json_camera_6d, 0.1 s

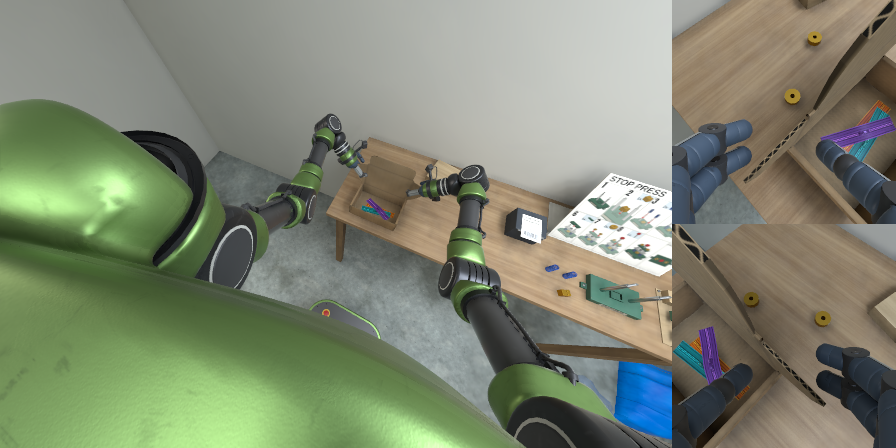R 324 -142 905, -16 -15 98, 93 -35 10, 49, tips 0 -33 146, 12 33 147, -12 32 146. L 111 -238 952, 54 17 82, 27 89 -37, 49, tips 0 34 146, 12 -33 147, -12 -33 147. Base. Camera 919, 0 -43 -90
{"right": {"position": [0.324, -0.142, 0.905], "rotation": [-0.322, -0.927, -0.192, 0.933, -0.345, 0.104], "gripper": 0.049, "thumb": [0.000, -0.033, 0.146], "index": [0.012, 0.033, 0.147], "middle": [-0.012, 0.032, 0.146]}, "left": {"position": [0.111, -0.238, 0.952], "rotation": [0.797, -0.419, -0.435, 0.270, 0.891, -0.365], "gripper": 0.049, "thumb": [0.000, 0.034, 0.146], "index": [0.012, -0.033, 0.147], "middle": [-0.012, -0.033, 0.147]}, "base": [0.000, 0.000, 0.000]}

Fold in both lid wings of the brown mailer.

{"right": {"position": [0.324, -0.142, 0.905], "rotation": [-0.322, -0.927, -0.192, 0.933, -0.345, 0.104], "gripper": 0.040, "thumb": [0.000, -0.028, 0.146], "index": [0.012, 0.028, 0.147], "middle": [-0.012, 0.027, 0.146]}, "left": {"position": [0.111, -0.238, 0.952], "rotation": [0.797, -0.420, -0.435, 0.270, 0.891, -0.365], "gripper": 0.040, "thumb": [0.000, 0.029, 0.146], "index": [0.012, -0.028, 0.147], "middle": [-0.012, -0.027, 0.147]}, "base": [0.000, 0.000, 0.000]}
